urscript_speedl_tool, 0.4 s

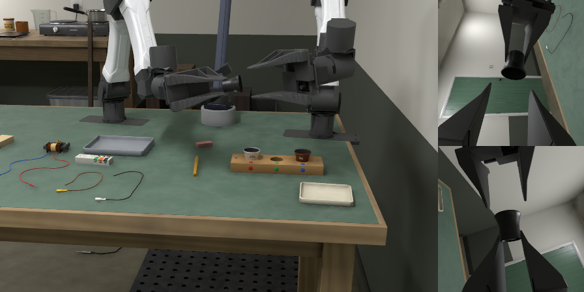R 10 223 1080, 54 -13 -83, -15 -99 6, 27. L 74 212 1069, -90 11 -42, 16 99 -6, 56. Camera 417, 0 31 95, 100 0 0

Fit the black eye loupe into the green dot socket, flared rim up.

speedl(in_tool([0.000, 0.000, 0.000, 0.00, 0.00, 0.00]), a=5) # right
rq_move(177) # right
speedl(in_tool([0.046, 0.003, 0.056, -0.01, -0.01, 0.01]), a=5) # left
rq_move(65) # left
